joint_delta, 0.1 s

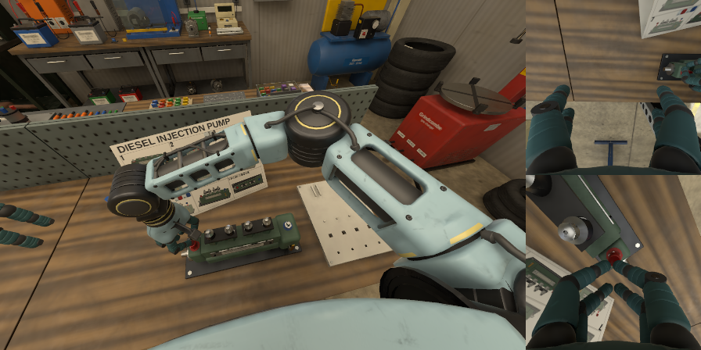R joints 98 -13 -103 85 99 -77 -46, 327 153 132, -1 0 -100, -79 61 0, 2, tips 19 -11 131, 19 7 131, -19 8 131, -19 -8 131. L joints 119 96 -89 124 -75 116 -59, 317 398 306, 0 0 -100, 0 -100 0, 112, tips 19 66 131, 19 -66 131, -19 -66 131, -19 66 131. Torso joints 782. Base. Head -13 52. Camera 128 -14 596, 60 -14 -78, -22 -98 0

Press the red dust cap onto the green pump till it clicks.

R501500501503500500502524t500490501i500514501m500512501r500488501 L500501500501499499499500 B500500500
